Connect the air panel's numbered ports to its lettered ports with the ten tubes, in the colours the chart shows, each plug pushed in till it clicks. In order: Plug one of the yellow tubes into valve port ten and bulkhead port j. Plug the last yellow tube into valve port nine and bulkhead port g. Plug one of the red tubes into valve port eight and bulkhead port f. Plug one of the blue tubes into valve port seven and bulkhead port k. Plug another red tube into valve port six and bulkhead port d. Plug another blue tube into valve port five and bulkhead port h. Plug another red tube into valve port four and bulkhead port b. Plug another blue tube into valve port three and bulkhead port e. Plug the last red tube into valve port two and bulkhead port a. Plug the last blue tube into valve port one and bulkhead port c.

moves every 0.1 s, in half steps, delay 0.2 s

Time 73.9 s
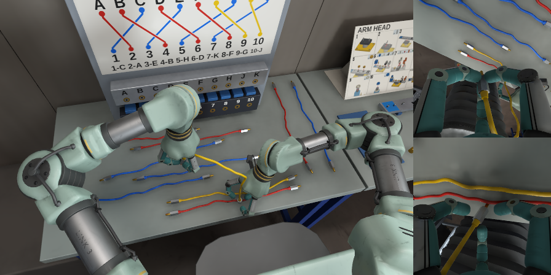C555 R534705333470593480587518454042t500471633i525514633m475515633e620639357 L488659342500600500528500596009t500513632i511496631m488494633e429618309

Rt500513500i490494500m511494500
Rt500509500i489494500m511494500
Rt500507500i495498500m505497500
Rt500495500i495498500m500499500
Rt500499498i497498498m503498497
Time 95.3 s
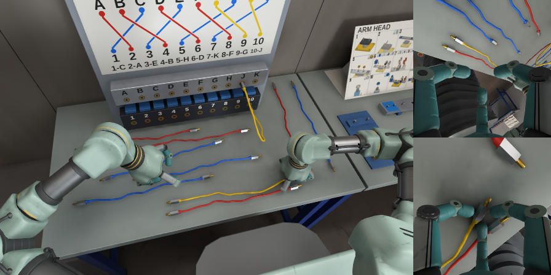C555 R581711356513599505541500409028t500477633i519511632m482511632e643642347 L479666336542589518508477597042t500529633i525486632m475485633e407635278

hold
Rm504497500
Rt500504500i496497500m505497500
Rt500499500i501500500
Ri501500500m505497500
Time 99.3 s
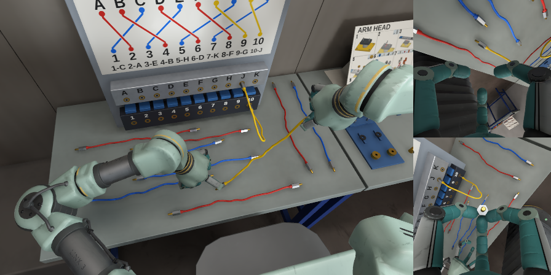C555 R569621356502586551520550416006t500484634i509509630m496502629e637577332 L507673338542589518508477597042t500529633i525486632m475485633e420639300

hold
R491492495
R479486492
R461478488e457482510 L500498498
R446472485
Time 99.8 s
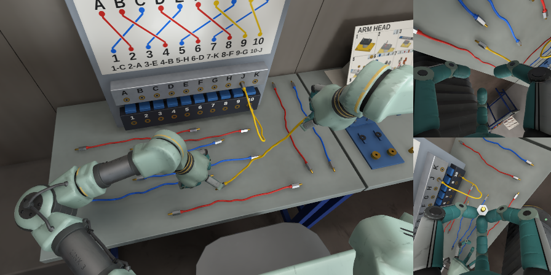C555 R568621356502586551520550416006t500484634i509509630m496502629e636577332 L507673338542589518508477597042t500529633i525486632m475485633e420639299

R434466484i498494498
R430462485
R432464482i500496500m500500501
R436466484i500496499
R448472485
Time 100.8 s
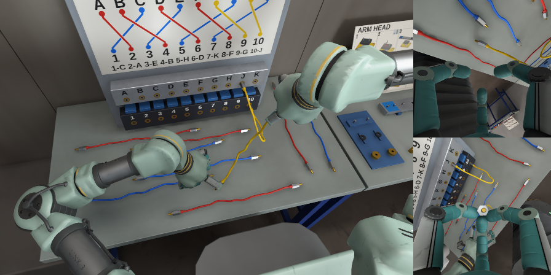C555 R546610351502586551520550416006t500485634i509509631m496502630e614565331 L506673338542589518508477597042t500529633i525486632m475485633e420639299

hold
hold
hold
R504498498
hold
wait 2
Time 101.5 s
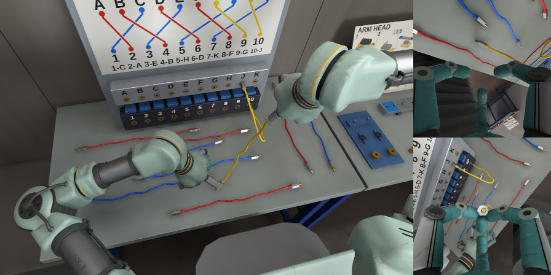C555 R546610351502586551520550416006t500485634i509509631m496502630e615565331 L506673338542589518508477597042t500529633i525486632m475485633e420639299

hold
L506512501495494509500
L513530505490488519500
L521558510483480534500
Rt500504497i498496497m500500499 L530580515479474548500
L536596519475468559500
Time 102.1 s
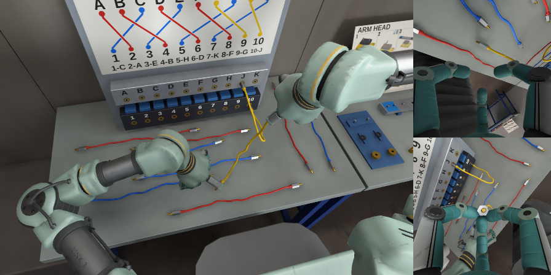C555 R546610351502586551520550416006t500485634i509509631m496502630e615565331 L507676338538591516506480598042t500529633i525486632m475485633e422638302

L538602520476464563500
L536596523481468554500
Rt500503498i500496500m499501501 L535582525488476543500
Ri502497501 L530562523493486527500
L526544522497492514500
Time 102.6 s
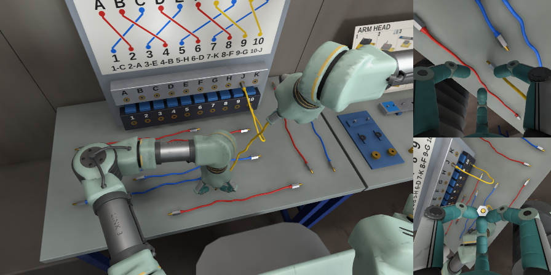C555 R547610352502586551520550416006t500485633i509509630m496502629e615565331 L513697342497600503488497599042t500529633i525486632m475485633e447632323

Ri501496500m499501501 L520528516
Ri499496499 L515518513
hold
L504502502
Ri498497498
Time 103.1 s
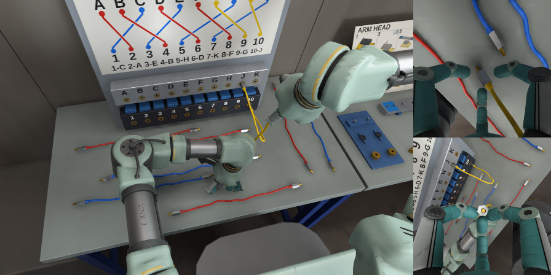C555 R547610352502586551520550416008t500485633i511509632m495503630e615565331 L518707347484599499481498598042t500529633i525486632m475485633e461635329

L500498498
Ri497497497
Rm501500500 L500498498t500495500i497502500m504502500
L504500500t500487500i490506500m511506500
L506502503i490506500m511506500
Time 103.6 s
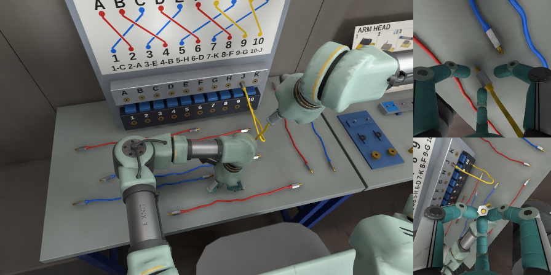C555 R547610352502586551520550416008t500485633i511509631m494503630e615565331 L519708348484599499481498598042t500529633i525486632m475485633e462636329

Lt500490500i490506500m511506500
L502498500t500492500i490505500
L500488498i496502500m505503500
L500478496t500502499i499500499m501501499
L496464496500502498500t500498495i493504493m508505493
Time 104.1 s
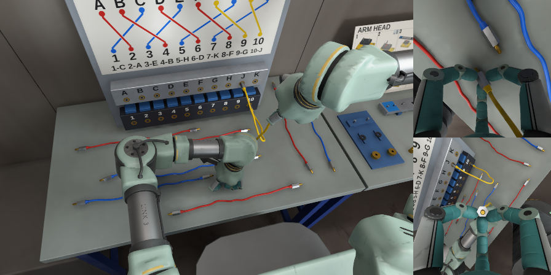C555 R547610352502586551520550416007t500485633i509510630m495503630e615565331 L520708348484599499481498598014t500515633i514492633m487492633e463636330

R498500496 L487450495500506498500t500493492i487508489m514509488
R498512496498500500500 L473436491500512496500t500493494i489507491m512507491e463468488
R498532496496500498500i501496500m499500500 L458426486499518494500t500493496i488506492
R496566496490500497500 L442420481499524492500
R494596499484500496500t500503499i500497501m501500500 L432418480497530490500i488506491
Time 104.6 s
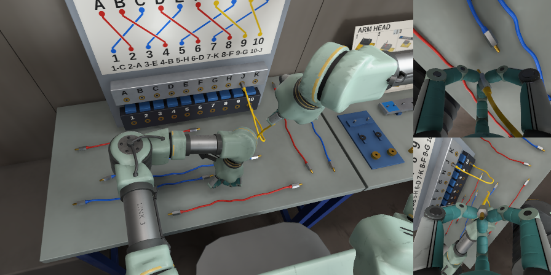C555 R547612351502586551520549415007t500485633i509510630m495503630e615566332 L517699348486599499486498599010t500514630i512494631m490494631e457629328

R492624499479500494500t500502499i498498500m502499499 L428418479497532490500
R494638499477500494500t500504501i498499502m502499502e477586573 L426418479497532490500
R494646497475500494500i497499502e477600575 L428418479499532490500
R495646494476500496500t500504501i497499501e477608571 L428418479499532490500t500492495i487507489m512507491
R496628496480500496500t500505500i496498500 L444434481497526490500i488507490m511507492
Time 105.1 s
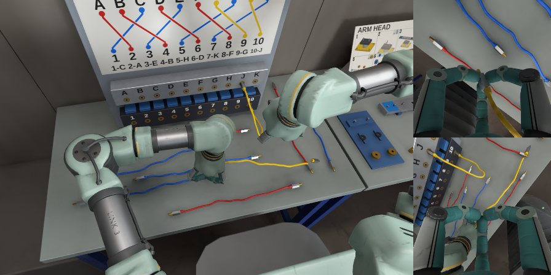C555 R546636351506592539522537410002t500490632i509505632m495503632e610580345 L502681343493600501508500600010t500514631i512494631m489494631e439620317

R498578496488500497500t500506499i495497499 L467460487t500493496
Rt500503498i496498498m504498498 L489484493498506498500i488506491m510506493
Rt500503497i495497497m505497497 L500496498
Rt500503497
R502498498 L502498498
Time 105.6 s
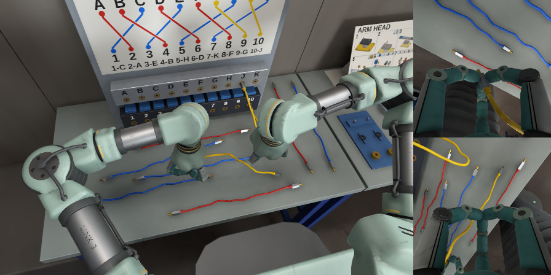C555 R545656351508596528523525406000t500493634i507504634m495504634e607592352 L493671341499600500522500597010t500514631i512494631m490494631e431617310

hold
Rt500501498i498499497m501499498 L504488498
Rt500491500i507504499m492505500 L512474497
R506498497500498502500t500483500i516509499m483510499 L524450496500502498500
R514500499498496504500t500481501i517510500m481511500 L533428493500504498500
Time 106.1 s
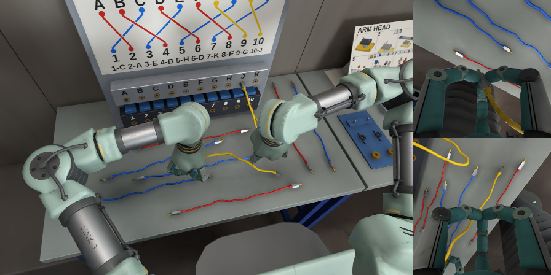C555 R545657351508596528523526406000t500492634i508504634m495503633e607592352 L493671341498600500523500597010t500514631i512494631m490494631e431617311

R540504502493488513500t500486500 L544406494500506498500
R571512509486478523500t500493500m492504500 L550396493500506498500i488507490
R600518513481470532500 L548404493500506498500
R614522517480466538500 L542426494
R616524515482466540500t500500499 L530452495500504500500
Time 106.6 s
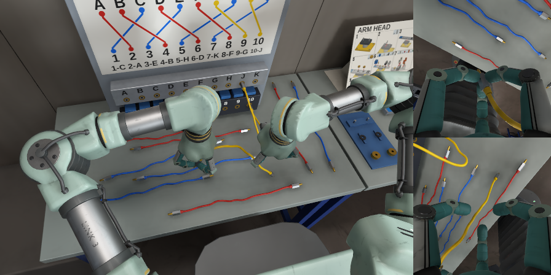C555 R550658351500597524527524407040t500471634i524514633m476514633e619598352 L500656340500600500525500597010t500514631i512494631m490494631e437604312

R612524515482466540500 L518470498
R602522512485468536500 L506492499
R591518511487470533500 L498514502
R563516506491476527500 L488536501
R526514502494484519500 L478550502
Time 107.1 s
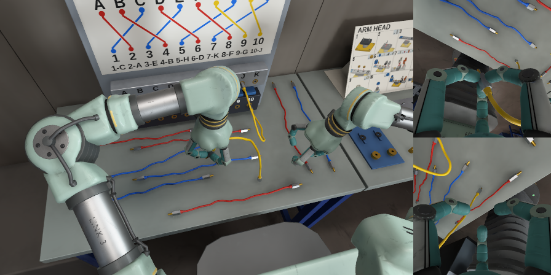C555 R574663355467594506544521413042t500471633i525514633m475515633e659625336 L507645340500600500528500596010t500514631i512494631m490494631e443595312

R481514494497490510500 L466552497
R449516487 L453546494
R424518479 L443536487
R411520476 L438526484
R409520475 L444518483t500494497i488508489m510507494
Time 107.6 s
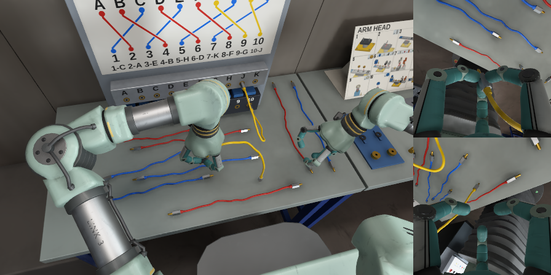C555 R578667355454589496551523417042t500471633i525514633m475515633e666632328 L502655340500600500528500596010t500514631i512494631m490494631e438604312

R413518476 L456512486
R428514481 L473506491
R444510485
R465506489
L500498498
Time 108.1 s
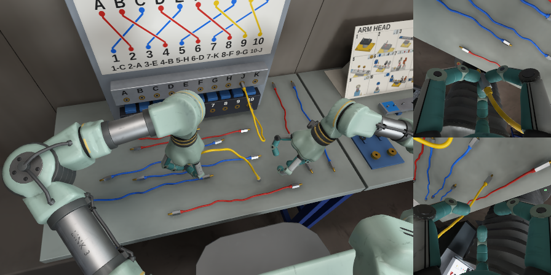C555 R559672351454589496552523417042t500471633i525514633m475515633e654634340 L491660338500600500528500596010t500514631i512495631m490495631e429609306

hold
hold
hold
Lm509506494
R498498498
hold
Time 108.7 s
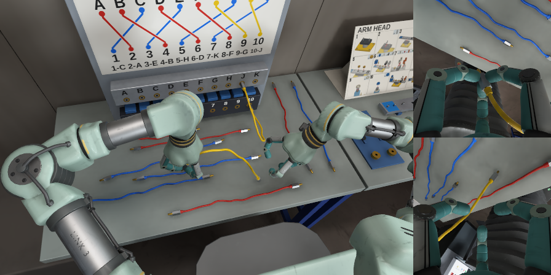C555 R555673350454589496552523417042t500471633i525514633m475515633e650635343 L490660338500600500528500596010t500514631i512495631m490495631e428609306

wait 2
R500512498504500496500
R502530502507500491500
R504558504510502483500
R507582507514502479500
R507600509517502472500
R505606510519500472500
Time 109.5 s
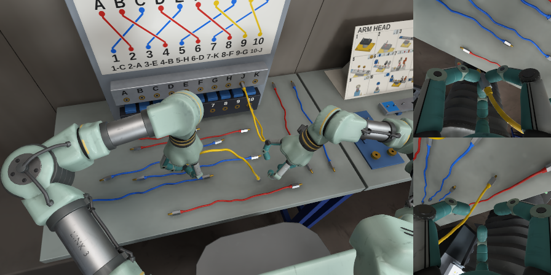C555 R555678350458591499552523418042t500471633i525514633m475515633e648637344 L490660338500600500528500596010t500514631i512495631m490495631e428609306

R495594509518500474500
R484578506514500481500
R472554503509500487500
R466534497505500493500
R468518497
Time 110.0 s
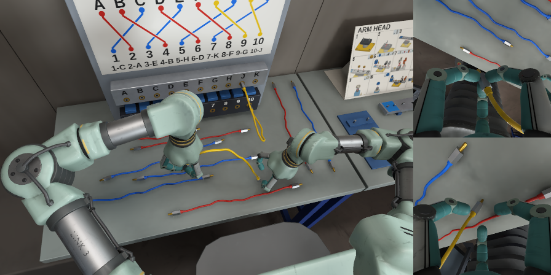C555 R556700353477597511556523421042t500471633i525514633m475515633e640646348 L490660338500600500528500596010t500514631i512495631m490495631e428609306

R476510496
R486504497
hold
hold
hold
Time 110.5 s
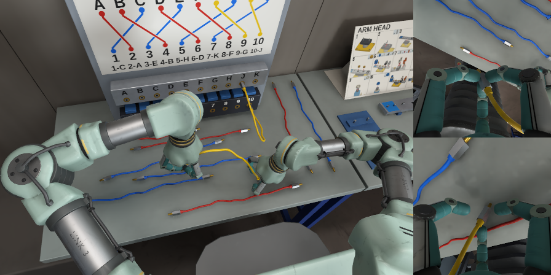C555 R549705353479597513557523421042t500471633i525514633m475515633e631649351 L490660338500600500528500596010t500514631i512495631m490495631e428609306

Rt500505500i496498500m504498500
Rt500513500i489494500m510494500
Rm510494500
Rt500510500i489494500m511494500
Rt500508500i495497499m509495500
Rt500507500i495497499m505497500
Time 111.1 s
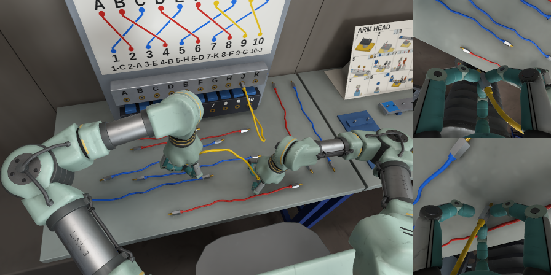C555 R549705353479597513557523421025t500481633i518510633m482511633e632649351 L490660338500600500528500596010t500514631i512495631m490495631e428609306

Rt500497499i498499499m501499499
Rt500501496i491495494m507495494
Rt500506492i485491488m514492488 Lt500494497i488508488m508506494
Rt500511491i483490486m517491486
R500496498t500511492
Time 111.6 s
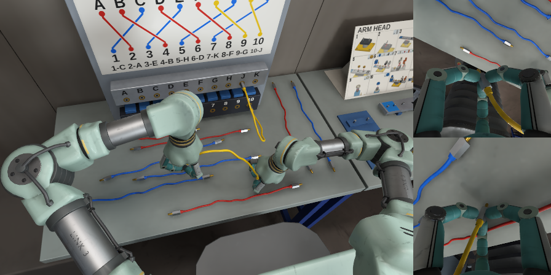C555 R549705353479597513557523421011t500485632i511506632m489506632e632649351 L490660338500600500528500596010t500514631i512495631m490495631e428609306

R500486498
R502474498m515492488 L502498500502500500500
R504452502504498500500 L509504507508498499500
R507434507508496501500 L520514520518494500500
R516414519516492502500 L536530539534490501500
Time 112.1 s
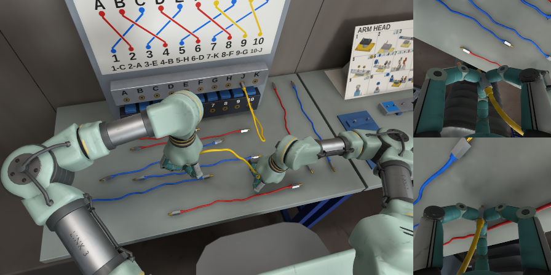C555 R549704353479597513557523421009t500486630i510506631m490505631e632648351 L490660338500600500528500596010t500515632i512495631m489495631e428609306

R525400532526486502500 L550542558550484501500e532550539
R537388547536480501500 L563554572562480500500t500492496i487508488m510506494e545568550
R542382556544476500500 L572560581568478499500t500491495i486509486m511507492e556582557
R546380560548476499500 L574564585572478497500t500490493i484510484m513508490
R548380562552476499500 L575564587574480495500t500489493
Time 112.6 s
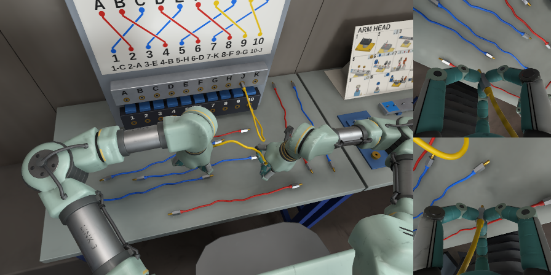C555 R553685359477594526563535430009t500486630i510506631m490505631e637636351 L498667349497596527520474595009t500515632i512495631m489496631e433616312

R546380562552476497500t500510494i485490487m515491488 L575562587576482493500m513508490
R544382564552478495500 L571562588575482491500
R537392567549480491500 L561558589573484489500
R527406572549484491500 L545554590571486487500
R510426583549484489500 L525546596569490487500
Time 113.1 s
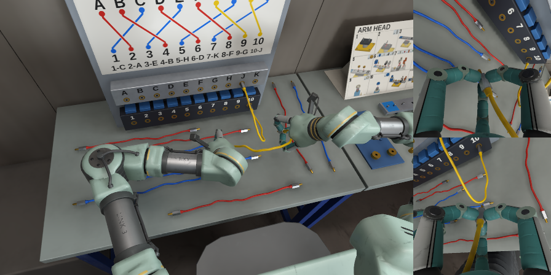C555 R563659374470579554573555461009t500486631i510506632m490505631e650627343 L514681370492569572505428569009t500514631i511496630m490496631e449638323

R497444595549486489500 L510542602569492487500
R491462599545488488500 L508534604563494488500e544546502
R495474593539490490500i486490487m514492489 L518528601555496491500e561532510
R509484569527494493500 L541518589540498494500
R524490546518496496500 L561512572526500496500
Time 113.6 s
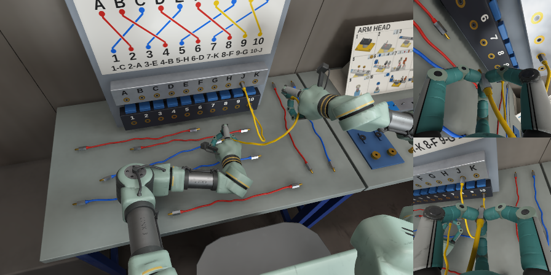C555 R566642397467555577582558493009t500486631i510505632m490505631e651631342 L521691395489522597491403521009t500514631i511496630m490496631e463660324

R534494523 L572504555
R533496511 L568502544
R522496504502500500500 L554500537
R510496501 L537500529
L520498520
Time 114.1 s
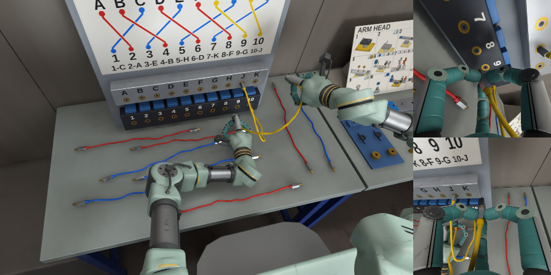C555 R572641406466548581583556501009t500486631i510505632m490505631e656634339 L535693410489507599488401506009t500514631i511496630m490496631e482663328

L511498513t500493496i488508488m508506495
Li489508489m507505496
Rt500509494i487489487m513491489
Lm508505495
hold
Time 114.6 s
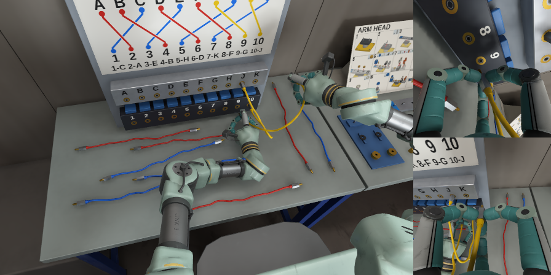C555 R573641406466547581583556502009t500486631i510505632m490505631e656634338 L539694415489507599488401506009t500515631i511496630m490496631e487662328

hold
hold
hold
L498494496
R497496494
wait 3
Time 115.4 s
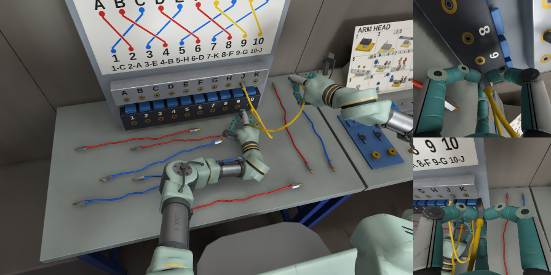C555 R573641406466547581583556502009t500485631i510505632m490505631e656634338 L539693414489507599489401506009t500515631i511496630m489496631e486662328

Rt500510494i487489486 L496498504502506498500
L493498513502512496500
L488498523501520494500e477470508
L488496525501524492500e475466508
L486496525501524492500
L490498521501522492500t500492496m509506494
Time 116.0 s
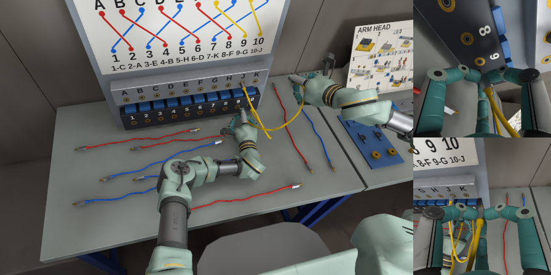C555 R573641406466547581583556502009t500485631i510504631m490505631e656634338 L539694417495506600487401506009t500515631i512496630m489496631e484660329

L493498513
hold
Lt500492495
hold
hold
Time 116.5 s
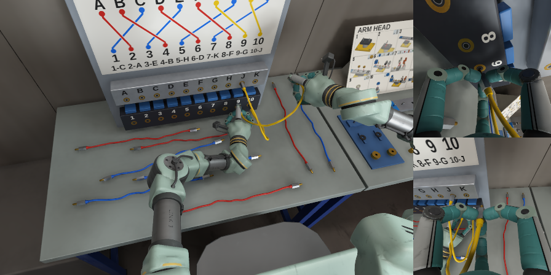C555 R573641406467547581583556502009t500485631i510504631m490505631e656634338 L537694421509505599483402507009t500515631i512496630m489496631e480656330

hold
L498496500
L498496502
L497496506
L497500508
L497504508
L496508504
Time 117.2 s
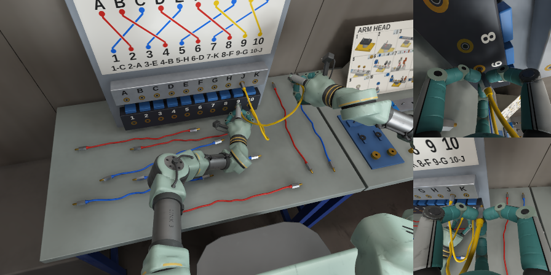C555 R573641406467547581583556502009t500485631i510504631m490505631e656634338 L537694422509506599483402507009t500514631i512496630m489496631e480656330

L496510502
Lt500490494i487508490m511506492
Lt500489493i486508488m513507490
Lt500488493i485508488m513508490
R498498500
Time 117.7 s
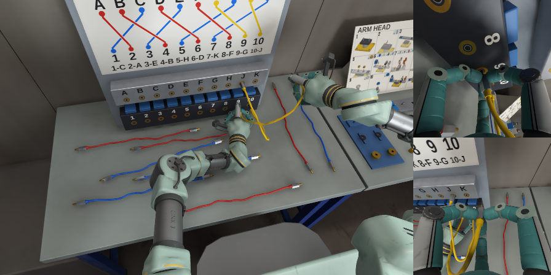C555 R573640406467547581583556502009t500485631i510504631m490505631e656634338 L537695423509505599483402506009t500515631i511498629m490497631e481657330

hold
hold
Rt500511493i487489486m513490489 L498502504
L497500506
L497498508
L497496510i486507489
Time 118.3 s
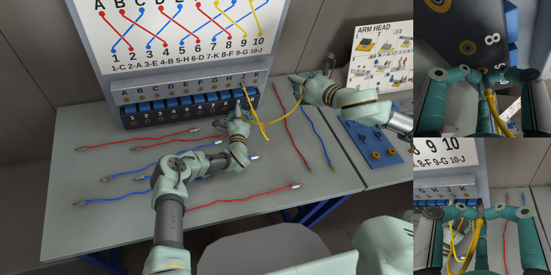C555 R573640406466547581583556502009t500485631i510504631m489504631e656634338 L537695424509505599483402506008t500515631i511498629m490497631e481657330

hold
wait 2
Lt500492496i491505494m509505494
Ri487490488m512491489 Lt500498499i497502499m503501499
Lt500501500i501500500m499500500
Lt500502500i502499500m498499500
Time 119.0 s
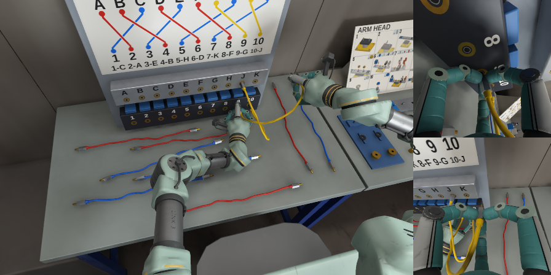C555 R573640406466547581583556502009t500485631i511504631m489504631e656634338 L537694424509505599483402507008t500515631i511497628m490497631e482656330

Lt500503500i503498501m497499500
Lt500504501i504497501m495497500
Lt500505501i505495502m494495500
L498494498t500503501i506493504m496495501
Lt500501500i506493504
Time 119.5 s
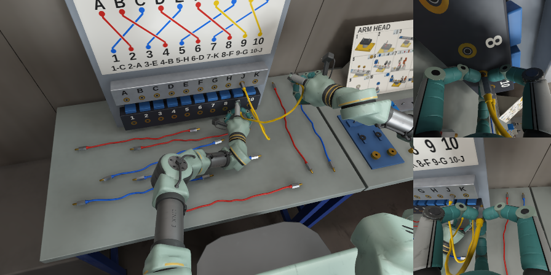C555 R573641406467548581583556502009t500485631i511504631m489504631e656634338 L537695425509506599483402507015t500519631i514496629m486495631e482656330

Lt500499500i505494504m499498501
Li505494504
Li505495504
L498498498500498500500i505496504
L499498492500488504500i505496504
L503498486499476508500i506497505
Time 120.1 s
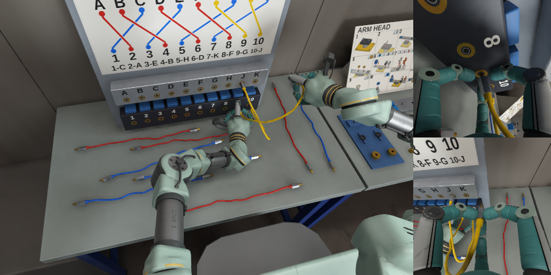C555 R573640406467547581583556502009t500485631i511504631m489504631e656634338 L537694425509505599483402507025t500521632i517489631m482490632e482656330

L506496479499470510500
L506496477497470510500i501501500
L504496484i497503497
Li496504497
hold
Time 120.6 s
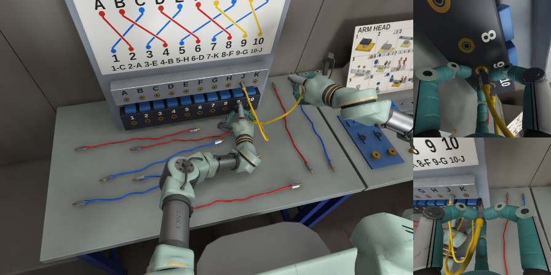C555 R573641406466548581583556502009t500485631i511504631m489504631e656634338 L537694423493506600488401506029t500521632i522486636m482490632e488659329

hold
hold
Lt500495500i495503499m505502500
Lt500494500i494503499
Ri488490489m512490489 Lt500497498i494504496m506503496
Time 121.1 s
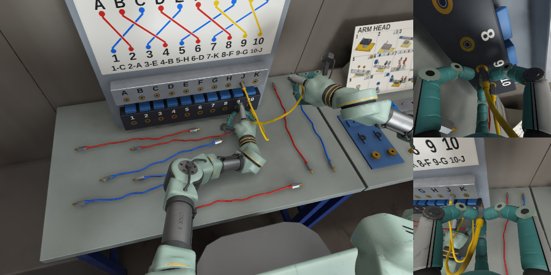C555 R573641406467548581583556502009t500485631i511504631m489504631e656634338 L537695422489507599489401506025t500520632i519489633m482490632e490660329

L498496496t500494495i489506492m511506492
Lt500490492i485509487m515509487
Lt500492495i489506492m510506492
L500496498t500492497i489505494m507505496
L500496502t500493497i490505495m506504497
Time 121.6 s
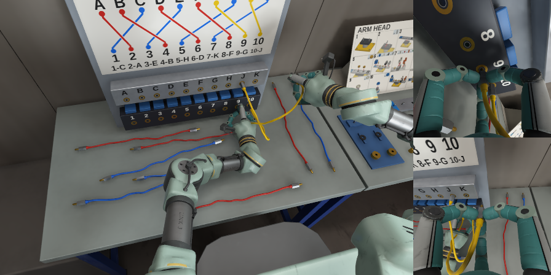C555 R573641406467547581583556502009t500485631i511504631m489504631e656634338 L537695422489507599489401506010t500515630i512494629m491494628e489660329

L499496508i489505494
L495496515t500491495i487506492m509506494
L496496518t500490494i486507490m511507492
L494496519t500489493i485508489m512508491
L496496516
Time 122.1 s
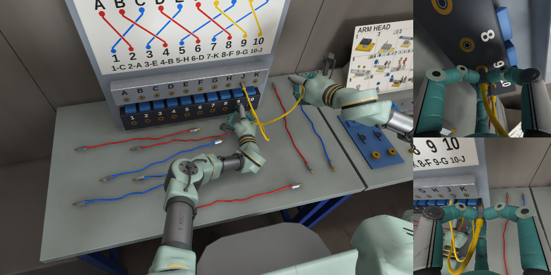C555 R573640406466547581583556502009t500485631i511504631m489504631e656634338 L537695423489507599488401506010t500515630i512494630m491494629e490660329

L496496516m511508491
hold
hold
hold
L496496518
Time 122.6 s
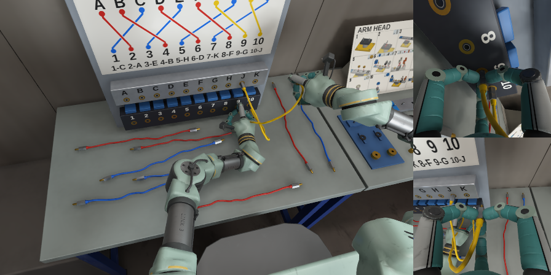C555 R573640406467547581583556502009t500485631i511504631m489504631e656634338 L537695424489507599489401506010t500514630i512493629m491494629e491660329

L494496523
Le516488504
L495494515
L495494515
hold
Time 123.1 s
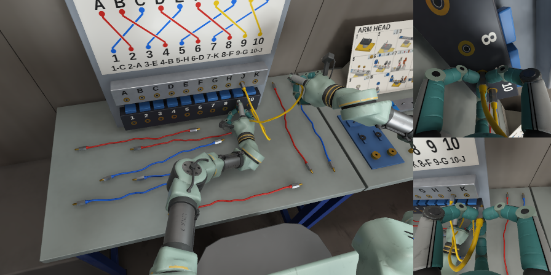C555 R573640406467547581583556502009t500485631i511504631m489504631e656634338 L536695425489507599489401505010t500514630i512493629m491494628e492660329

hold
Ri489491490 L498494500
L501496490
L503496488
L503494490500500500500m512508490
L503494490
hold
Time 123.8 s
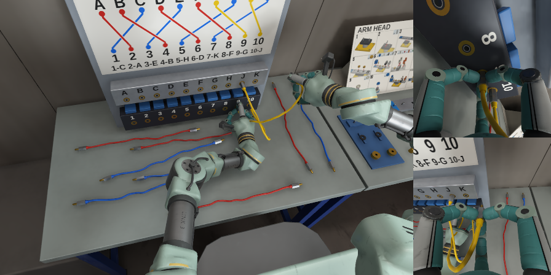C555 R573641407467548581583556501009t500485631i511504631m489504631e656634338 L536695425489507599489401506009t500514631i512494630m491494629e491659329

hold
L503496494t500492494i488507491m509506492
L501496494t500497498i496502497m504502498
L502496496t500501500i501500500m499500500
Lt500502500i502499500m498499500
